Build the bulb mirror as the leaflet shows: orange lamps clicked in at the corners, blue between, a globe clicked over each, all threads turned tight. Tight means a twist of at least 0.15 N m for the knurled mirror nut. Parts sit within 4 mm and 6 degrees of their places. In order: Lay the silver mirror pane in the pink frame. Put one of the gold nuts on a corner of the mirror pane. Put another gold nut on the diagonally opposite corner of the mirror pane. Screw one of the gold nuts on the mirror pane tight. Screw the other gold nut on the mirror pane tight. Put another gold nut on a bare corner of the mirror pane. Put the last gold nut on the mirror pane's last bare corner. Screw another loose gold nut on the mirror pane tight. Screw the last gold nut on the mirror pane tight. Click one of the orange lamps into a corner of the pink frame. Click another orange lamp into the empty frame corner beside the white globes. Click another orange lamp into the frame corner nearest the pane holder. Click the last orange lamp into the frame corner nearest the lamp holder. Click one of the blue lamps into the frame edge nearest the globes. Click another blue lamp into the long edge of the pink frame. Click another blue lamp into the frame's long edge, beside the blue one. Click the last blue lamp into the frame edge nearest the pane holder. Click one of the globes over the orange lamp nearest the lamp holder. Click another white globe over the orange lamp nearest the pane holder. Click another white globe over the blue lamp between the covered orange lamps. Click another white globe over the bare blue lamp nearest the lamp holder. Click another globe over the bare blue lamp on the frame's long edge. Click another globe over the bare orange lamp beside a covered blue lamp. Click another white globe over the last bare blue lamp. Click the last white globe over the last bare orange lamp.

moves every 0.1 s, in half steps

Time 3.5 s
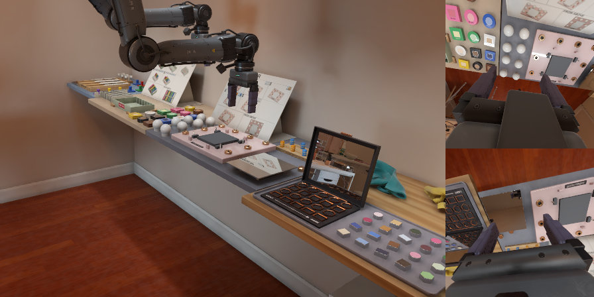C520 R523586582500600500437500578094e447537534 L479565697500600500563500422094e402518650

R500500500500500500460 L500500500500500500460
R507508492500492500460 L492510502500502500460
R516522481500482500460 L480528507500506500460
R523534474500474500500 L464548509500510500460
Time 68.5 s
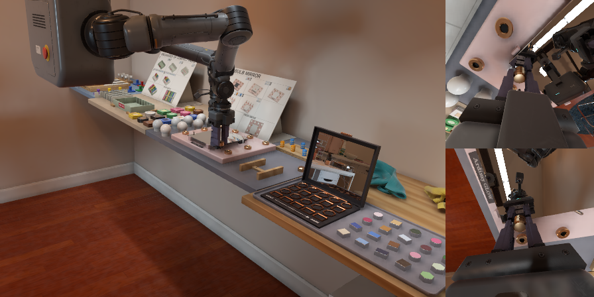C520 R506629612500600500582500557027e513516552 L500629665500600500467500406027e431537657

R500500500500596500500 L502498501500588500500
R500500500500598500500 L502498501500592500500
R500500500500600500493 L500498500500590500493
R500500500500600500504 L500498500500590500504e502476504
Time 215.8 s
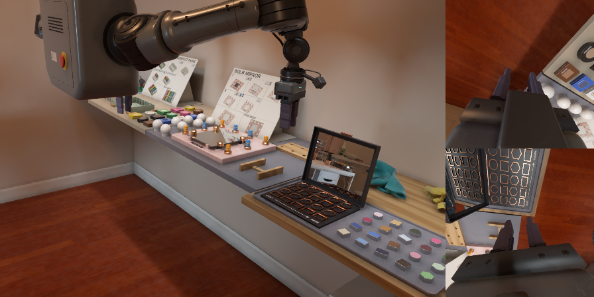C520 R554583520500600500443500418030e533502455 L403617669500600500551500586038e331530652

B500501434
B500501438
B500501444
B500501450
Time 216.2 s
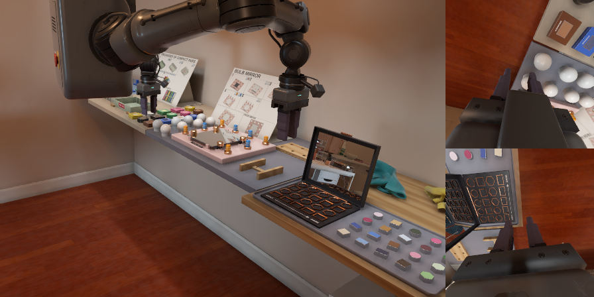C520 R550583496500600500430500429030e516502434 L426617669500600500565500576038e356530667

B501501458
B501501465
B500501472
B500501480
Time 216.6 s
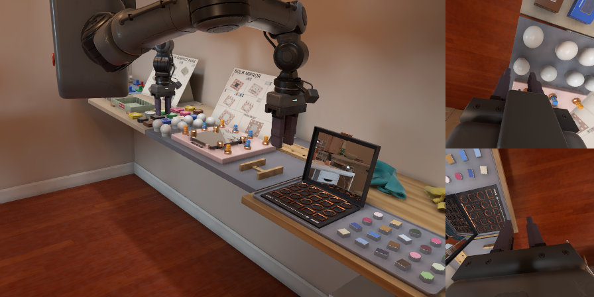C520 R545583481500600500422500438030e504501423 L442617667500600500574500568038e372530673

B500500489
hold
hold
hold
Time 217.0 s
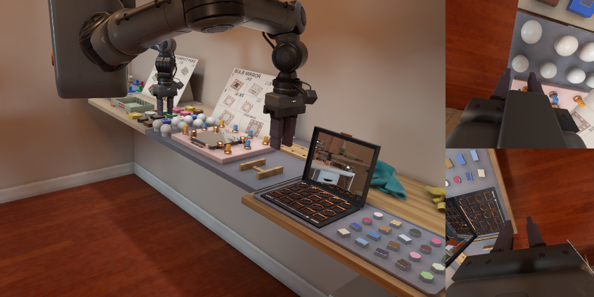C520 R545583479500600500421500439030e502501421 L444617666500600500574500567038e375530673

hold
hold
L500514500500494500520
L500528500500488500500
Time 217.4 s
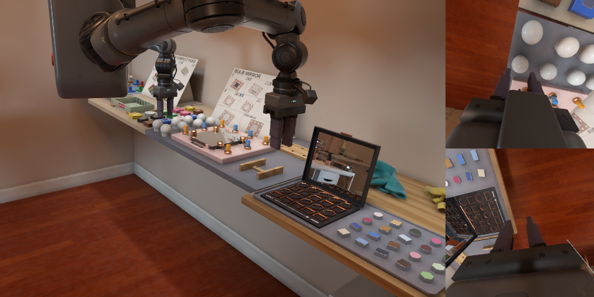C520 R545583479500600500421500439030e502501421 L444619666500600500572500569038e375530673

L500532500500486500500
L498530499500488500500
L500518500
L500506500500498500500
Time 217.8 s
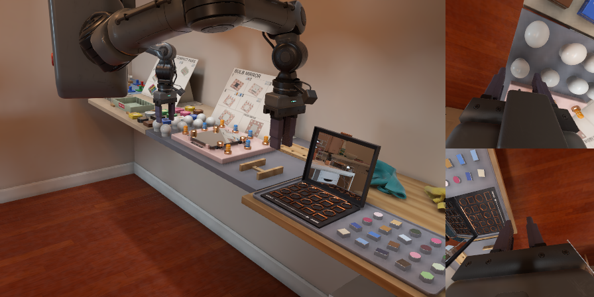C520 R545583479500600500421500439030e502501421 L444624666500600500567500574058e377530674

hold
hold
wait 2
L503518499
L503536499
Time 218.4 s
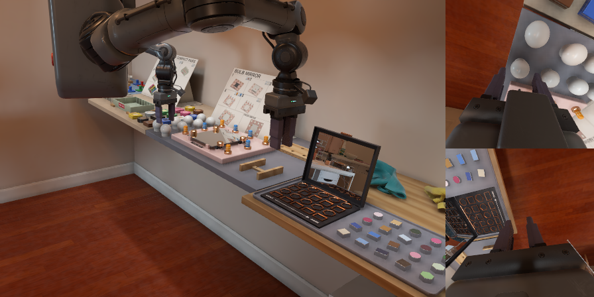C520 R545583479500600500421500439030e502501421 L444626666500600500567500574058e377530674

L503544499
L503542499
L500534500501500498500
L499524502
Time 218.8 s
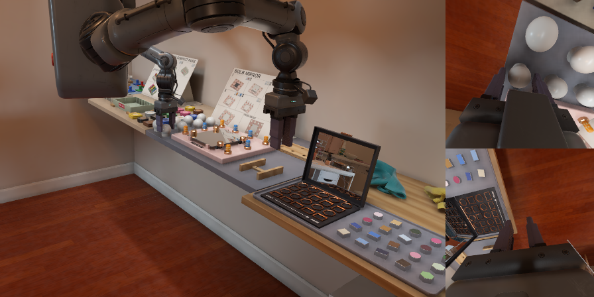C520 R545583479500600500421500439030e502501421 L445635666500600500567500574058e381530675

L498514499
L500504500
hold
L500498500500500500460
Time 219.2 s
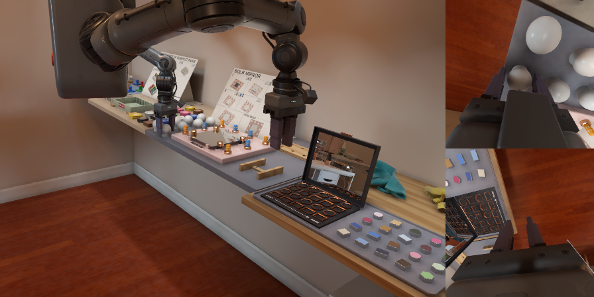C520 R545583479500600500421500439030e502501421 L445637666500600500567500574058e382530675

L500500500500500500460
L500500500500500500460
L500500500500500500460
L500500500500500500490
L500500500500500500490
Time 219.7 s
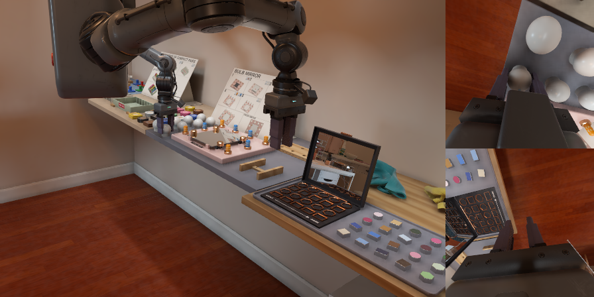C520 R545583479500600500421500439030e502501421 L445637666500600500567500574047e382530675

L500496500500500500490
L500476500
L503452499
L517432494
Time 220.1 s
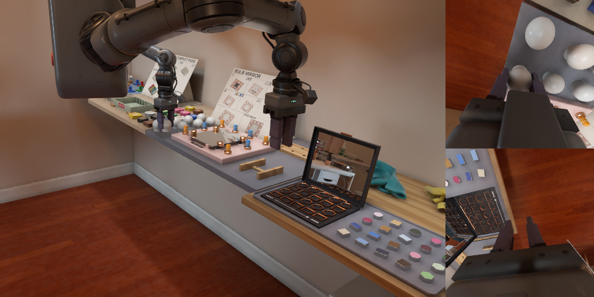C520 R545583479500600500421500439030e502501421 L445631666501600500567499574047e379530675

L536426491
L564448482
L588478473
L599492471
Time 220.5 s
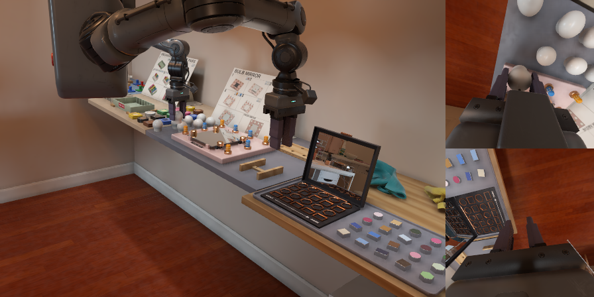C520 R545583479500600500421500439030e502501421 L461620661500600500567500574047e391526677

L601494472
L598496472
L599496471
L599496471
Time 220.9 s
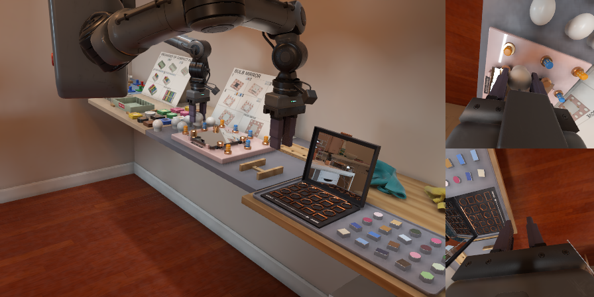C520 R545583479500600500421500439030e502501421 L483619655500600500567500574047e416523677

L598494472
L598494472
L598496472
L598494472
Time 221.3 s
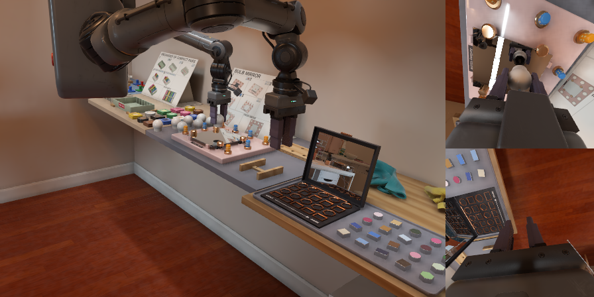C520 R545583479500600500421500439030e502501421 L503618649500600500567500574047e438523670

L596494471e587494452
L599496471e589494444
L598496472
L601496472
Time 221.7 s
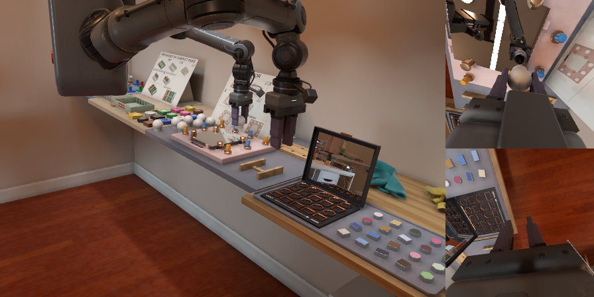C520 R545583479500600500421500439030e502500421 L528617641500600500567500574047e458522657

L598498472
L597498474
L593502474
L572510480e562518400
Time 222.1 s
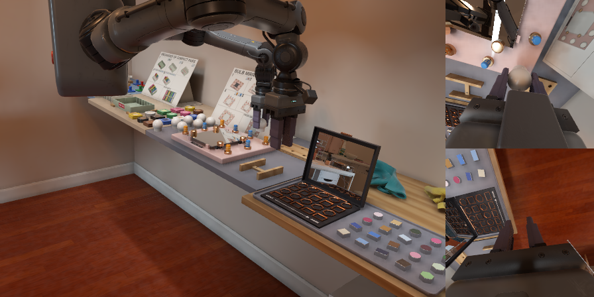C520 R545583479500600500421500439030e502501421 L548617635500600499567501574047e476526635

L547518488e542522418
L524510496e521518454
Le504506489
L501502503
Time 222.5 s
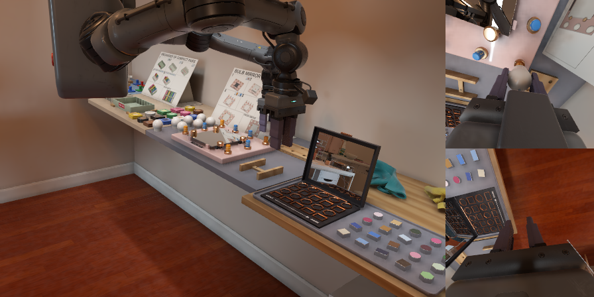C520 R545583479500600500421500439030e502501421 L553619634500600500567500574047e481529624

hold
L500500500
L500504500
L500522500
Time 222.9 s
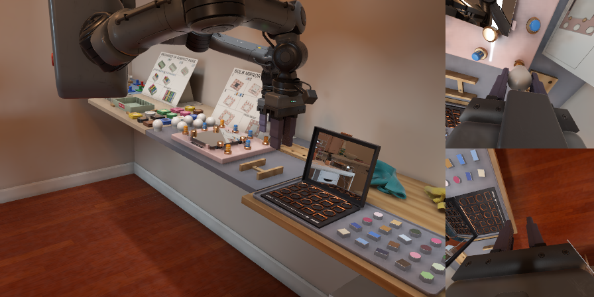C520 R545583479500600500421500439030e502501421 L553620634500600500567500574047e482529624

L500540496
L500548496
L501546498
L500540500
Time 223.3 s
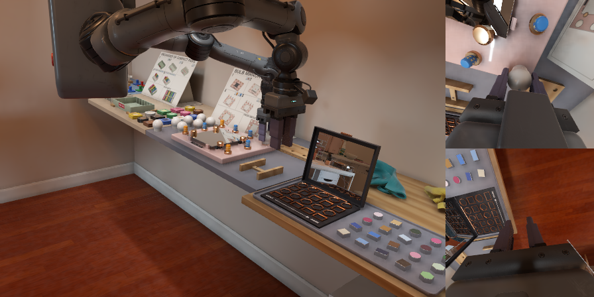C520 R545583479500600500421500439030e502501421 L553630633500600500567500574047e482536619

L500532500
L500524500
hold
L500506500
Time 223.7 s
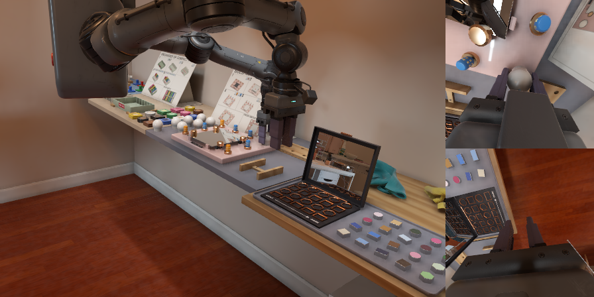C520 R545583479500600500421500439030e502501421 L553631633500600500567500575047e483539617

L500496500
L500492500
hold
hold
hold
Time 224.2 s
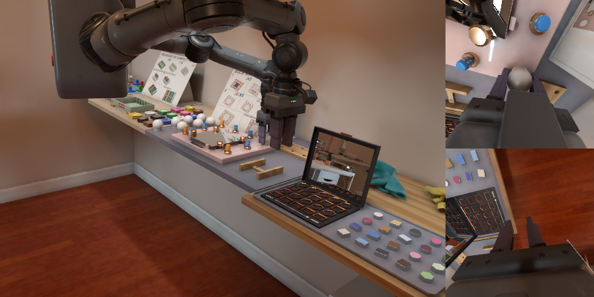C520 R545583479500600500421500439030e502502421 L553631633500600500567500574046e483538618

L501492503500500500510
hold
hold
hold
hold
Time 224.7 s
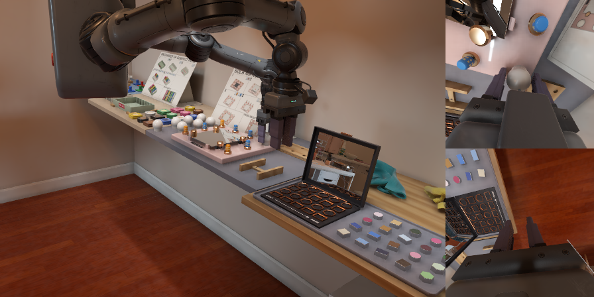C520 R545583479500600500421500439030e502501421 L553630634500600500567500574056e482538619

L498500499
L499488497
L500464500
L498438503
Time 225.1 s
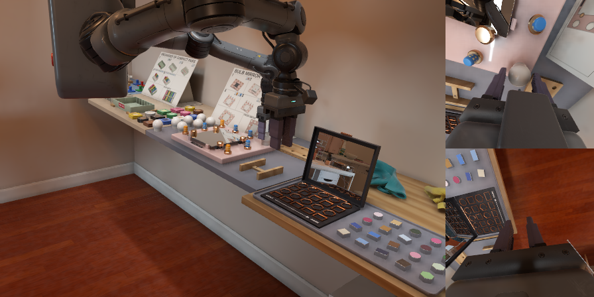C520 R545583479500600500421500439030e502501421 L553625633500600500567500574056e482534621

L489420507500498500500
L466428517
L438456530499498502500
L418480540
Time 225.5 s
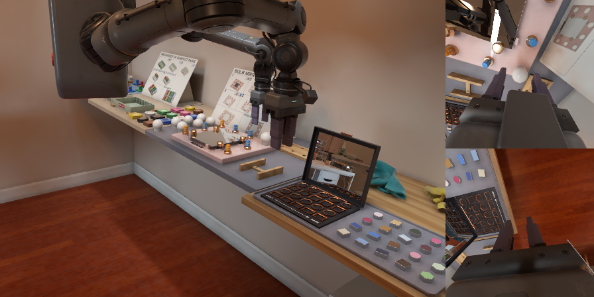C520 R545583479500600500421500439030e502502421 L543612639500600500566500575056e474522638

L412494543499498502500
L409500543500496500500
L408500545e417484576
L406500544499498502500e417480565
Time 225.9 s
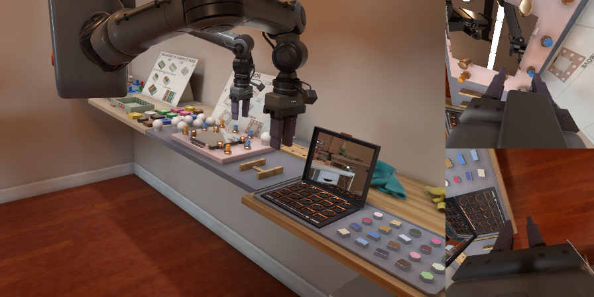C520 R545583479500600500421500439030e502501421 L523611649501600501564499577056e456518658

L409500543497496501500e418486556
L409502543e414492551
L408502545499498502500
L408500545
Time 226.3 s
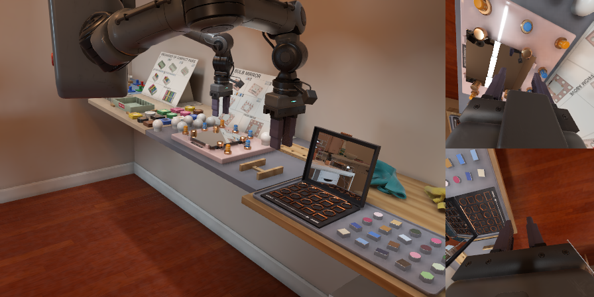C520 R545583479500600500421500439030e502501421 L502612659500600500563500578056e437516670

L408500545502498501500
L408500545500496500500
L411502544499496502500
L410502546
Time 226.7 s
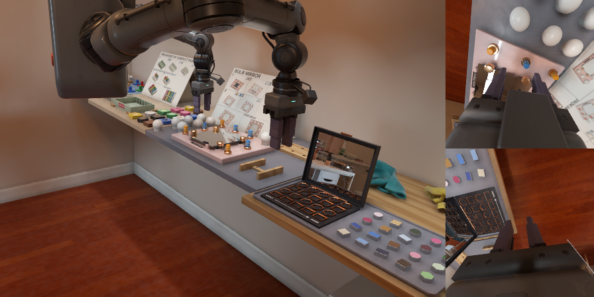C520 R545583479500600500421500439030e502501421 L482612670500600500561500579056e416518677

L409502543500498500500
L413516541500496500500
L424540538
L446552528
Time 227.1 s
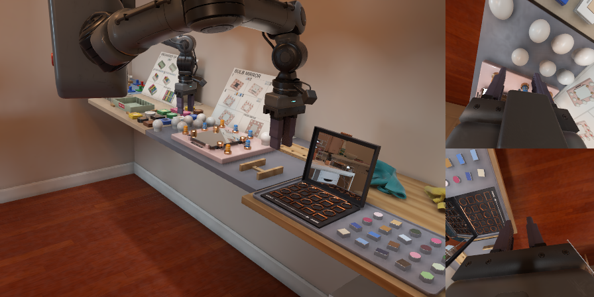C520 R544583479500600500421500439030e502501421 L465616678500600500560500580056e396523678

L473552514500498500500
L491538504
L498518499
hold
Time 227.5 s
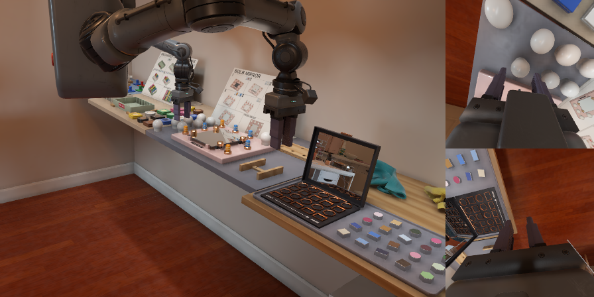C520 R545583479500600500421500439030e502501421 L461624679500600500559500581056e394526678

hold
L502498501
hold
hold
L502498501
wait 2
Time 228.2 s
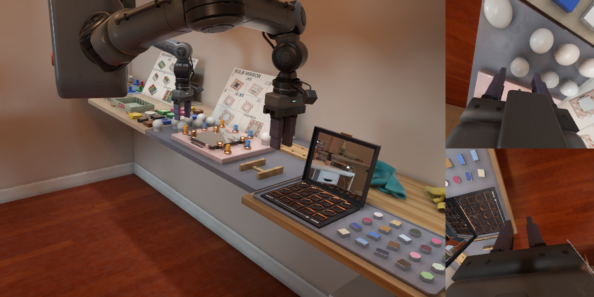C520 R545583479500600500421500439030e502501421 L462624680500600500559500581056e394525678

hold
L500520500
L500538500
L498546499
